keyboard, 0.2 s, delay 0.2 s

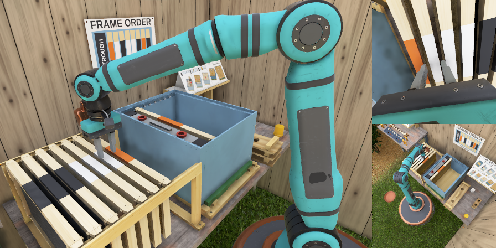R -264 416 658, 0 100 0, -66 0 -75, 35. Base. Camera 716, -1 44 90, 100 1 0

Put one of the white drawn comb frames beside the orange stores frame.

> f7 s1
